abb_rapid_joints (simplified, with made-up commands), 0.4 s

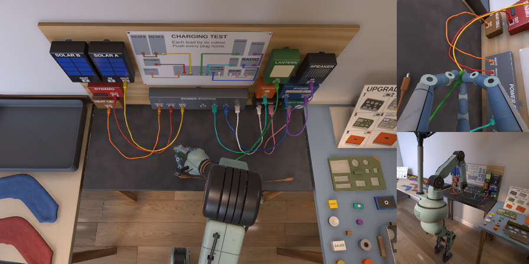R joints 6 36 126 -68 -51 72, 473 121 866, 47 66 -59, 88 -27 40, 11, tips 0 -16 146, 6 4 142, -14 9 146. Torso joints 263. Base. Camera 178 31 1877, 35 2 -94, 9 -100 1
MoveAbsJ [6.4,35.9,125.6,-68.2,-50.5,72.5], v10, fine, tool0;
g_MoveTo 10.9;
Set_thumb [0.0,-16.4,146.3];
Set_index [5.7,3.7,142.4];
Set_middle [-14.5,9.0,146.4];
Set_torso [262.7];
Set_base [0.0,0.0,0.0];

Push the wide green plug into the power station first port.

MoveAbsJ [4.9,33.6,129.7,-46.9,-48.8,68.4], v300, fine, tool0;
g_MoveTo 0.0;
Set_thumb [0.0,-9.8,143.5];
Set_index [4.0,2.9,141.7];
Set_middle [-7.9,-0.5,141.7];
